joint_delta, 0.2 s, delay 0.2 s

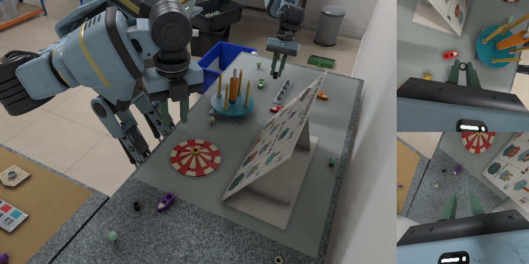R joints 144 74 -96 110 -74 110 -102, 401 -413 1128, -1 0 -100, 64 77 -1, 30. L joints 115 57 -99 110 -74 59 -39, 473 190 946, 3 -47 -88, -100 -5 0, 16. Torso joints 435. Base. Camera 687 -847 1549, -35 66 -66, 88 47 0

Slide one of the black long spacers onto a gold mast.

L530505528597593607320484 B500500500
